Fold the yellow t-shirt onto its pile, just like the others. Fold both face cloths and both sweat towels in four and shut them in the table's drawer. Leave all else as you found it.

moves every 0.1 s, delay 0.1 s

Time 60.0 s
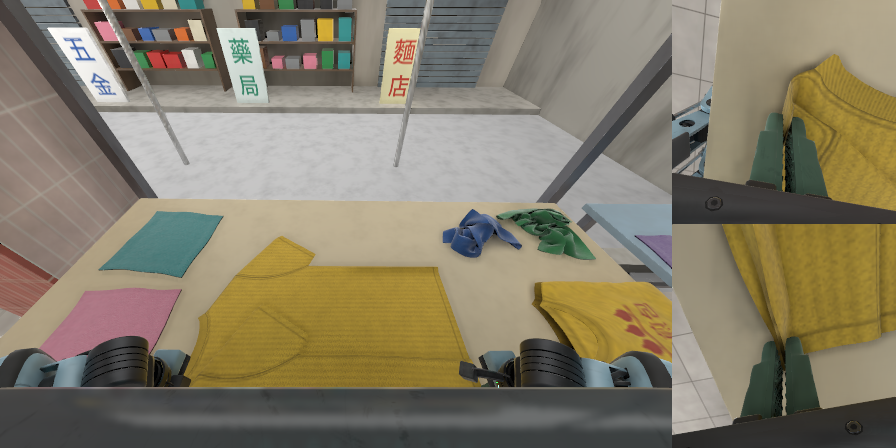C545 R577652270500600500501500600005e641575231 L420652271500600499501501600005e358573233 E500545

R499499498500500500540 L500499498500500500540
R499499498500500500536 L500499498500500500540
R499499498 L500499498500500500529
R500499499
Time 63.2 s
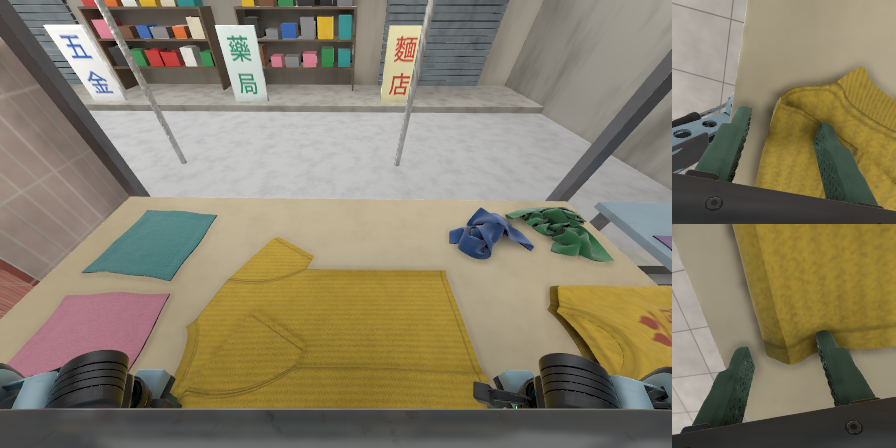C545 R578645257500599487501513599050e642571227 L420645259500599485501515599051e357568229 E500545

R511478517487500501500 L495478518488500500500
R515475527488500501500 L493475529489501500500
R511478534495500500500 L496479536495501500500
R504484537502500500500 L502485539502500500500
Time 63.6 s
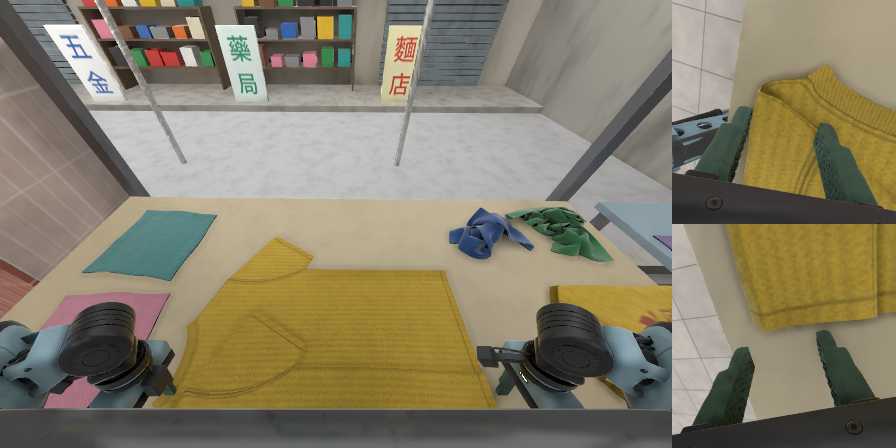C545 R583635267499595470500530595050e641573233 L417635268499596470501530596051e360575236 E500545

R498488538507501500500 L507488540507500500500
R495490538509500500500 L512490541509500500500
R495491539509500499500 L516491543509500500500e514511530
R494492541509500499500 L518492544509500500500e513502534
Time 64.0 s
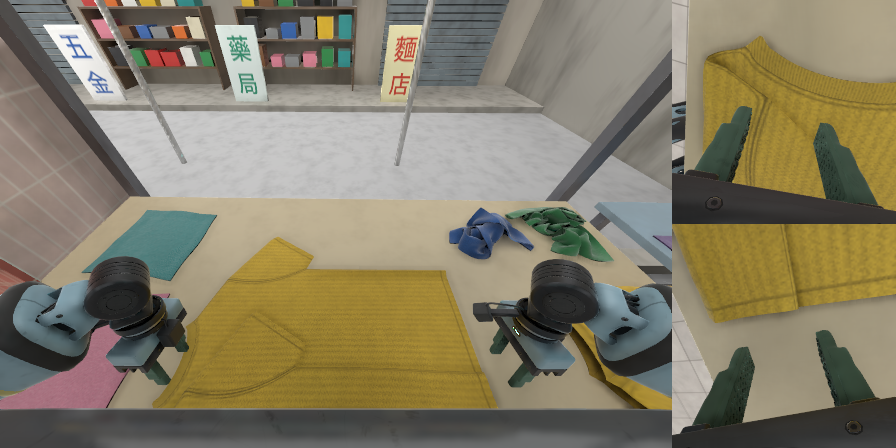C545 R582630281499598478500522598050e638578239 L420630284500598479501521598051e364581243 E500545

R494494540509500500500 L519494545509499500500e515503533
R494495538509500500500e492502520 L519496544509499500500e518506531
R496497536508500500500e494498519 L519497543509500500500e517502530
R497498535508500500500 L517498543508500500500e518501528
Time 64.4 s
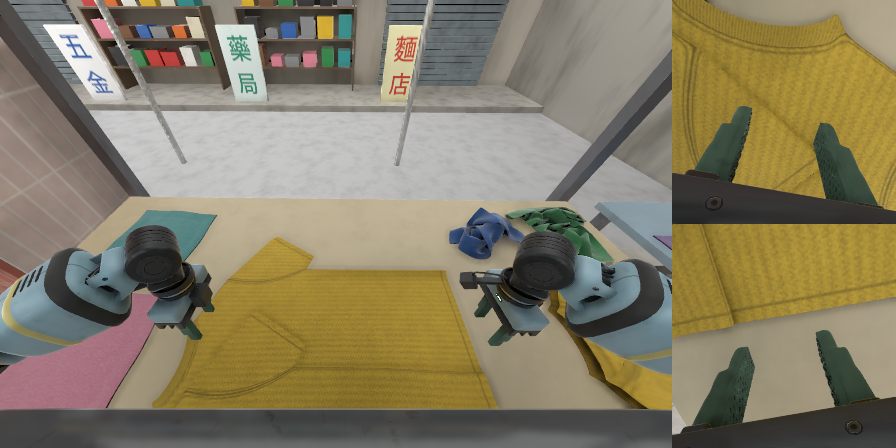C545 R580627298500600491501509600050e633582248 L429627303500600491501509600051e371583258 E500545

R498500532505500500500 L516499543505500500500
R499500530 L516500542
R499500529 L515501541
R499501529 L515501541
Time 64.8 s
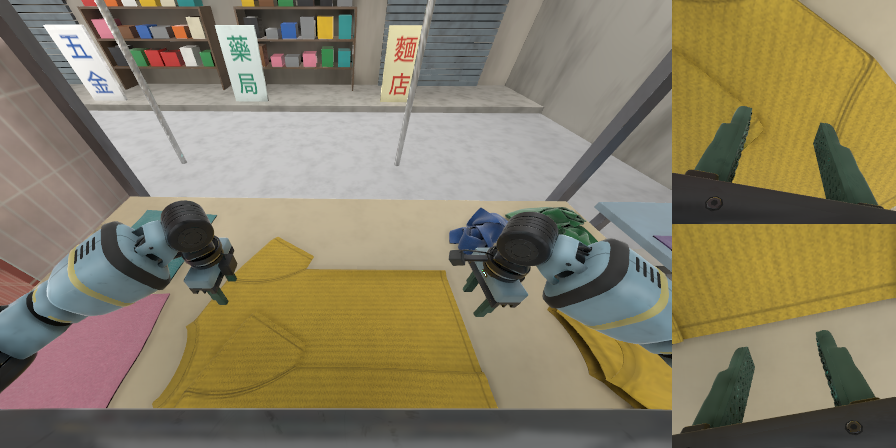C545 R579627313500600498501502600050e629584256 L436626322499600499501501600051e381585271 E500545

R500502527 L515501541
R500502526 L515502541
R500502526501500500500 L514504541
R499503525 L514504542501500499500
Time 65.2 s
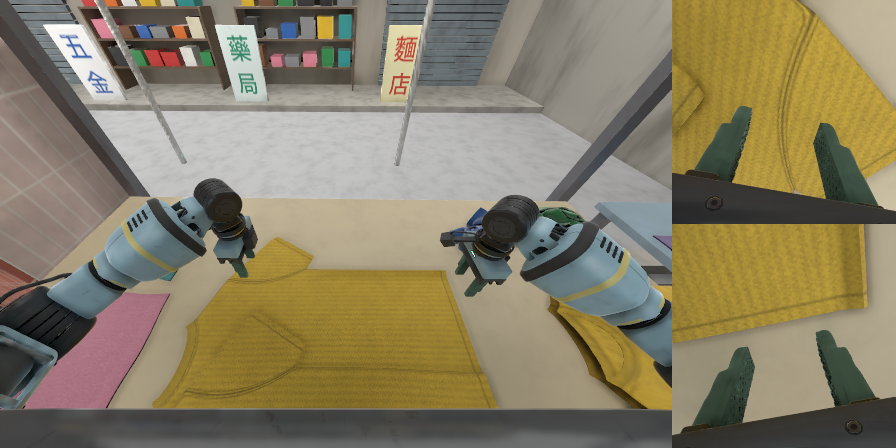C545 R579627327500600498501502600050e621585266 L443627343499600499501501600051e397584285 E500545

R499505524 L515505542
R500506523 L515506541
R501506518 L513507535500500500500
R500504513 L510506527
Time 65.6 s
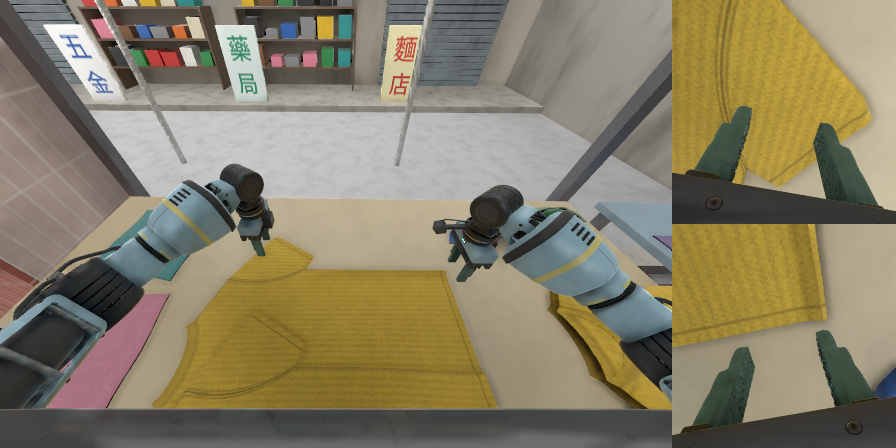C545 R578629337500600498501502600050e616586271 L450629360500600499501501600051e413579295 E500545

R500503508 L505504515
L501502505
hold
L500500500
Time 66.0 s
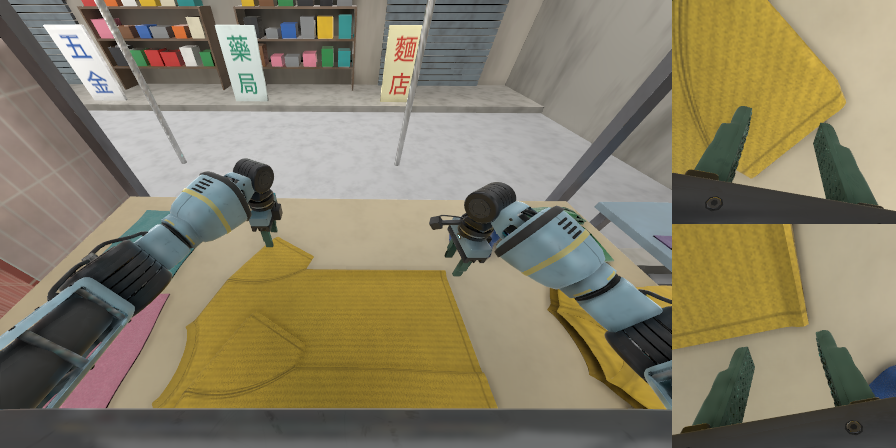C545 R578631340500600499500501600050e615586273 L452630366500600499501501600051e418578297 E500545

hold
R500505499 L500505502
R499512498 L500512504
R498520496 L499521507
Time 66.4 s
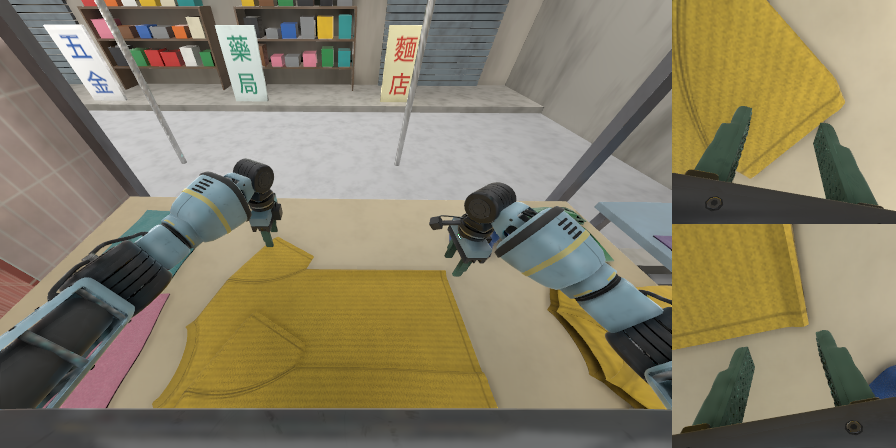C545 R578632339500600499501501600050e615587272 L452632367500600499501501600051e419578297 E500545

R498527495501501500500 L499528509501500500500
R498527495 L500528508
R498521496 L500521506
R499512498 L499511504
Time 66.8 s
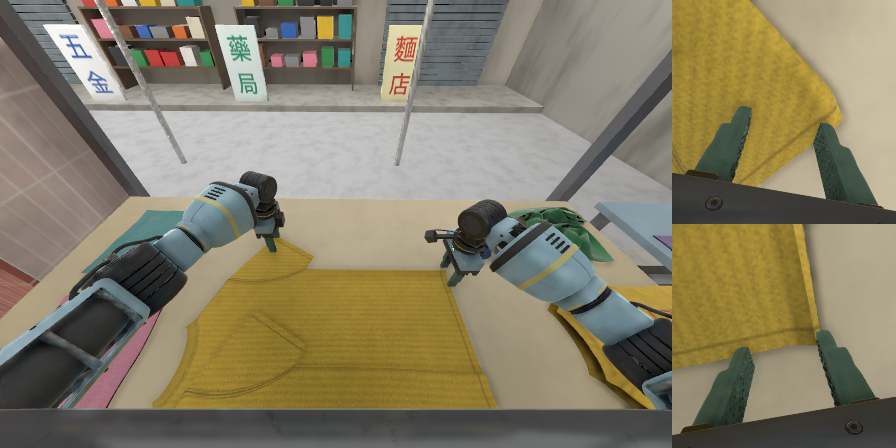C545 R578641338500600500501500600050e615590270 L451641370500600500501500600051e424579298 E500545

L500504502
L500501501
L500500500
hold
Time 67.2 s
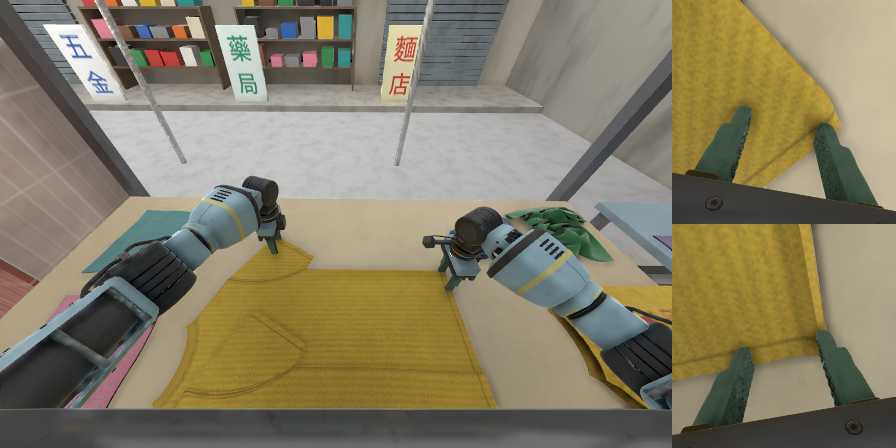C545 R577644337500600500501500600050e614591269 L451644371500600500501500600051e427579298 E500545

R500501500 L500501500
R500502500 L500503500
R500504500 L500503500
R500504500 L500503500
R500503500 L500503500
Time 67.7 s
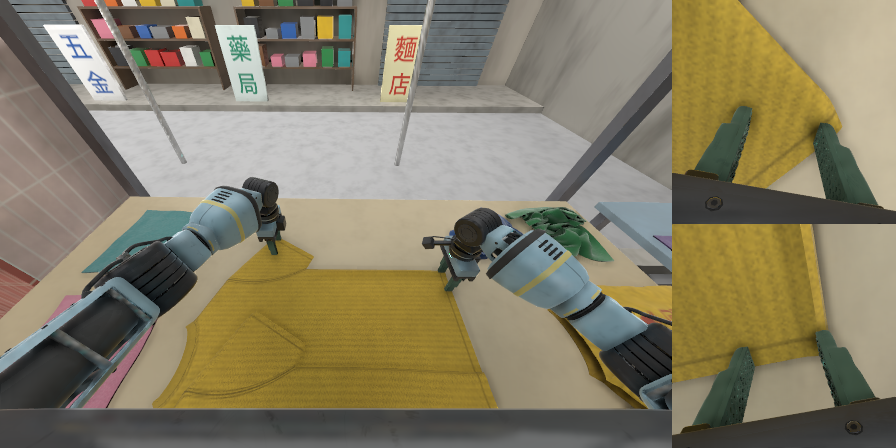C545 R577646337500600500501500600050e614591269 L451645371500600500501500600051e427579298 E500545

R500503500 L500504500
R500504500 L500504500
R500504500 L500504499
hold
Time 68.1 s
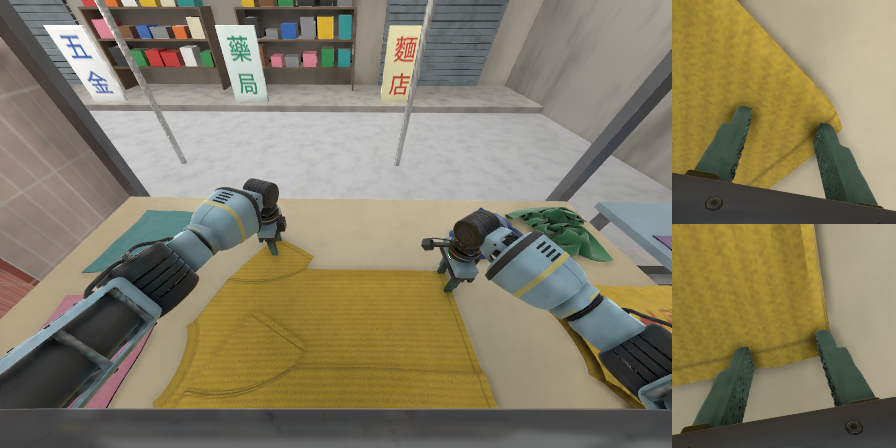C545 R577647337500600500501500600050e614592269 L451646371500600501501499600051e428580298 E500545

hold
R500502500
R500503500
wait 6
R500503500500500500490 L500503500499500499490
R500503500500500500490 L500503500499500499490
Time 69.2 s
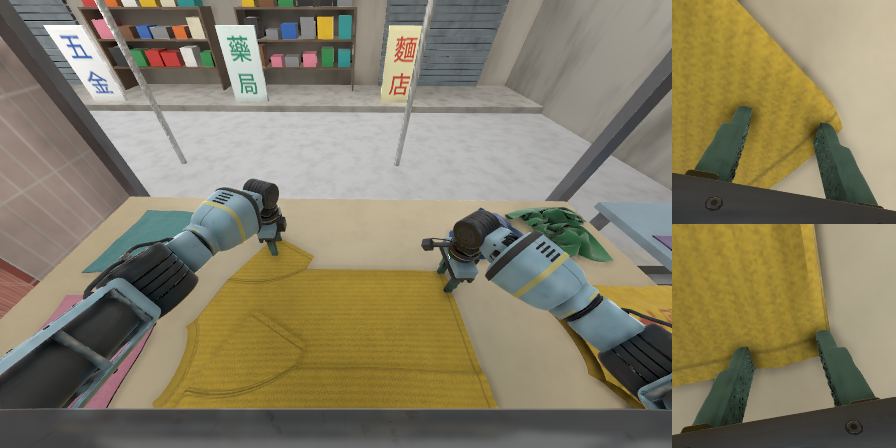C545 R577647337500600500501500600049e614592269 L451646371500600501501499600050e428580298 E500545

R500503500500500500490 L500503499499500500490
R500503500500500500490 L500503499499500500490
R500503500500500500490 L500503499499499500490
R500503500499500500497 L500504499500499500496
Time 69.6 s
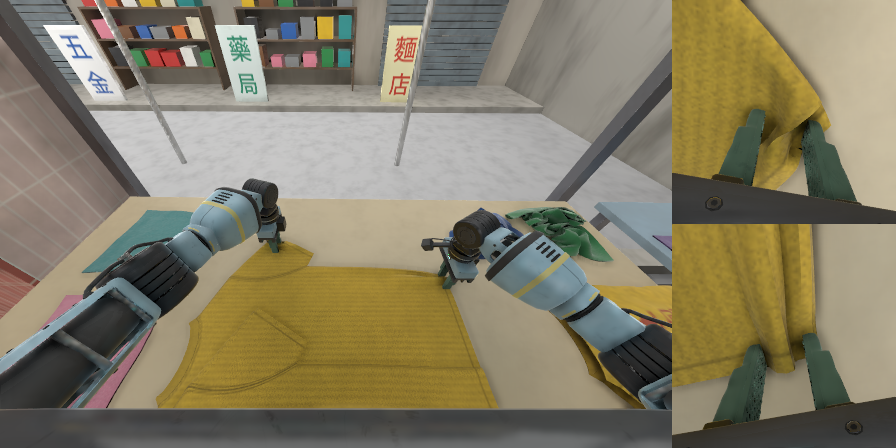C545 R577647337500600500501500600030e614592269 L451646371500600501501499600030e428580298 E500545

hold
R500504500500500500500
hold
R501503499
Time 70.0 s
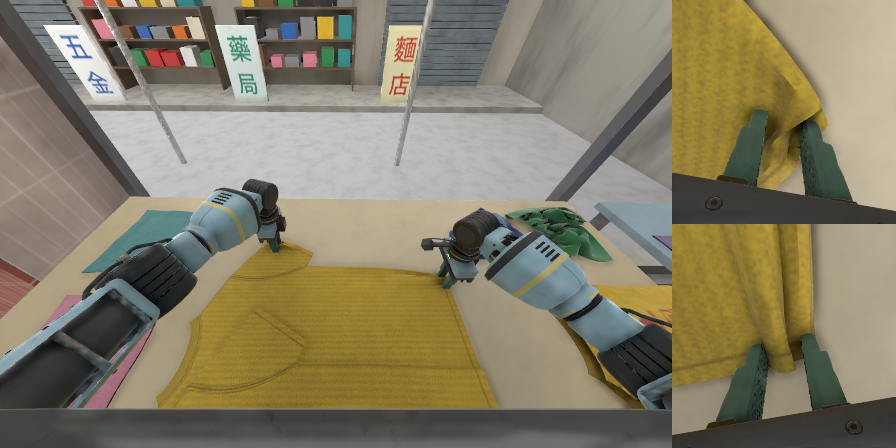C545 R577647338500600500501500600028e614592269 L451646371500600501501499600027e427580298 E500545

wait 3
R500504500
hold
hold
R500504500500500500490 L500504499499500500490
R500503500500500500490 L500504499499500500490
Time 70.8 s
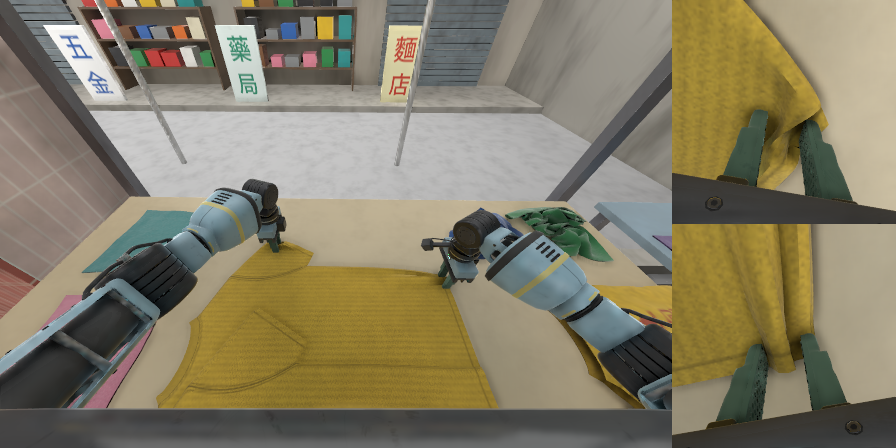C545 R577647338500600500501500600018e614592269 L451646371500600501501499600023e427580298 E500545

R501503499499500500491 L500504499499500500490
R501504499499500500491 L499504499499500500491
R500504500500500500491 L499504499499500500493
hold
